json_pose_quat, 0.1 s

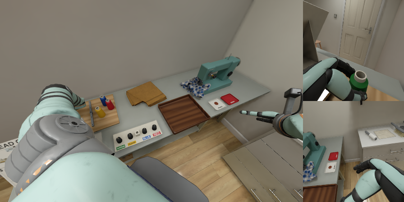R 470 -167 340, 45 59 -67, 49 -79 -36, 81, tips 13 -10 103, 18 89 104, 3 90 105. L 63 829 88, -13 82 -56, 99 15 0, 36, tips 13 -10 104, 18 -58 105, 4 -60 105. Base. Head 32 47. Camera 82 44 682, 55 36 -76, 53 -85 -2
{"right": {"position": [0.470, -0.167, 0.340], "rotation": [0.265, -0.896, -0.185, -0.305], "gripper": 0.081, "thumb": [0.013, -0.010, 0.103], "index": [0.018, 0.089, 0.104], "middle": [0.003, 0.090, 0.105]}, "left": {"position": [0.063, 0.829, 0.088], "rotation": [0.357, -0.575, -0.670, -0.306], "gripper": 0.036, "thumb": [0.013, -0.010, 0.104], "index": [0.018, -0.058, 0.105], "middle": [0.004, -0.060, 0.105]}, "base": [0.000, 0.000, 0.000], "head": [0.558, 0.819]}

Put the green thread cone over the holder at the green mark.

{"left": {"position": [0.063, 0.828, 0.090], "rotation": [0.358, -0.570, -0.673, -0.307], "gripper": 0.021, "thumb": [0.014, -0.032, 0.100], "index": [0.017, -0.043, 0.101], "middle": [0.004, -0.051, 0.103]}}
